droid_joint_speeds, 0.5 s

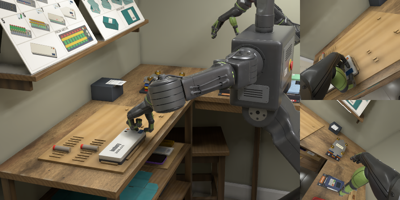R joints -40 75 92 136 98 -102 32, 267 -380 267, 0 0 -100, 100 0 0, 96, tips 15 -12 123, 21 106 124, 4 106 125, -13 107 122, -28 104 102. L joints 89 69 -108 136 40 -69 84, 396 241 32, -2 -1 -100, -100 -7 2, 10, tips 18 -29 106, 18 -64 108, 6 -44 66, -10 -41 58, -22 -41 53. Torso joints 347. Base. Camera -307 1585 721, 41 -84 -35, -90 -43 -3

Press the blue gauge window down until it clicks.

[0.00, 0.00, 0.00, 0.00, 0.00, 0.00, 0.00, 0.00, 0.000, 0.000, 0.000, 0.000, 0.000, 0.000, 0.000, 0.000, 0.000, 0.000, 0.000, 0.000, 0.000, 0.000, 0.000, 0.00, 0.03, 0.00, 0.04, -0.05, -0.03, 0.02, 0.94, 0.001, -0.011, 0.000, 0.002, 0.010, 0.000, 0.000, -0.001, 0.009, 0.000, 0.002, 0.013, 0.001, 0.005, 0.010, 0.000, 0.000, 0.000, 0.000]
